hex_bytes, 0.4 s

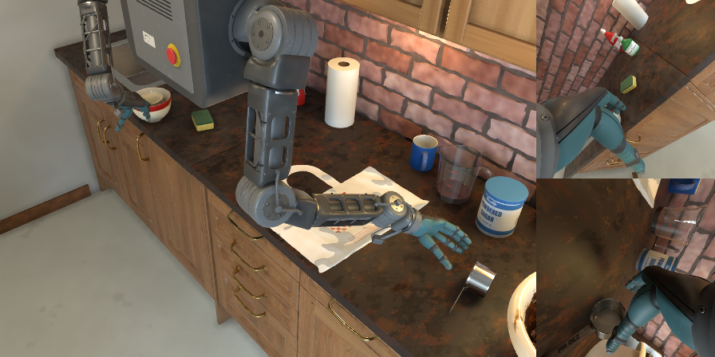R 454 975 929, 66 43 -61, 55 28 79, 96, tips 15 -11 123, 21 103 125, 4 105 126, -13 106 122. L -453 899 1469, -26 93 25, -70 0 -71, 96, tips 15 9 124, 21 -103 125, 4 -103 126, -13 -103 122. Base. Camera 1049, -1 61 79, 100 1 0

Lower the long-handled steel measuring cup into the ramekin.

89E7FF80A8466D37B3000800800800800800800800800800800800800800800800800800800000800800800800800800800800800800800800800800800
